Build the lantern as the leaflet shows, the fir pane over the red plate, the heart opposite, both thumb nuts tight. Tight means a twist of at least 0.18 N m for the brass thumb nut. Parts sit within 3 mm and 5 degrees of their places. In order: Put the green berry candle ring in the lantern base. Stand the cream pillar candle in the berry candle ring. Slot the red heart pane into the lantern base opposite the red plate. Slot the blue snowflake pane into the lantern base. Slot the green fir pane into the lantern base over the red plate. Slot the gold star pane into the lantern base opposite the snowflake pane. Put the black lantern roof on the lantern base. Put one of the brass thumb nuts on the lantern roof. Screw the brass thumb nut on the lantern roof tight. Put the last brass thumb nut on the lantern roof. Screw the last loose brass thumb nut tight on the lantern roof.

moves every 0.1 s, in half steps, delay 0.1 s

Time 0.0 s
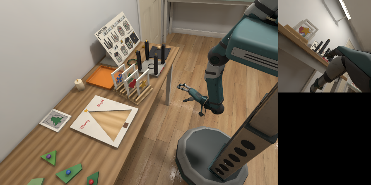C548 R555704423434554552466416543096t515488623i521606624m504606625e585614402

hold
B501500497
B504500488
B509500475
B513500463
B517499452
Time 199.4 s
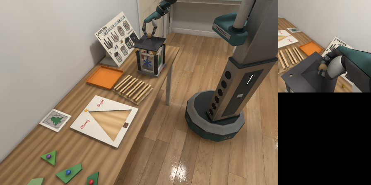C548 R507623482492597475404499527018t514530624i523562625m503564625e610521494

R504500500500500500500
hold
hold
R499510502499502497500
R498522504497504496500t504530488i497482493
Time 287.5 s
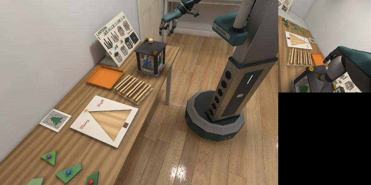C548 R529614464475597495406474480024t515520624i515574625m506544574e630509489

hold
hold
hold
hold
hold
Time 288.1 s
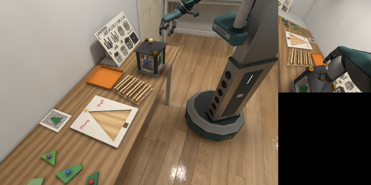C548 R529614464475597495406474480024t515520624i515574625m506544574e630509489

done
